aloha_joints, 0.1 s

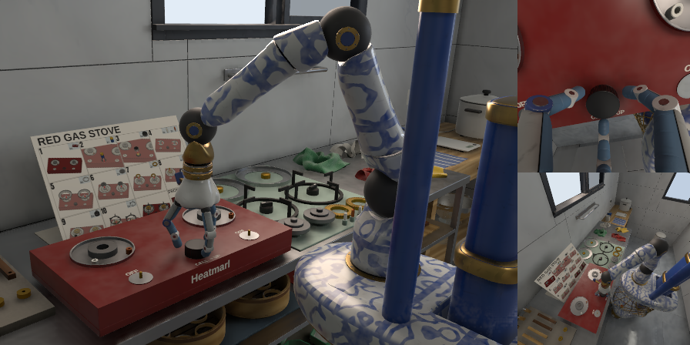R joints -66 18 -23 115 9 48 172, 341 286 96, 1 0 -100, -69 -72 -1, 63, tips 0 -40 146, 34 19 146, -34 20 147. Torso joints 463. Base. Camera -424 904 576, 66 -69 -31, -71 -70 4
[-1.152, 0.313, -0.408, 2.006, 0.152, 0.841, 2.998, 0.44, 0.000, -0.040, 0.146, 0.034, 0.019, 0.146, -0.034, 0.020, 0.147, 0.463, 0.000, 0.000, 0.000]

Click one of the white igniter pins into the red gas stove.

[-1.156, 0.296, -0.412, 1.993, 0.141, 0.870, 3.006, 0.45, 0.000, -0.040, 0.146, 0.035, 0.019, 0.146, -0.034, 0.019, 0.147, 0.463, 0.000, 0.000, 0.000]
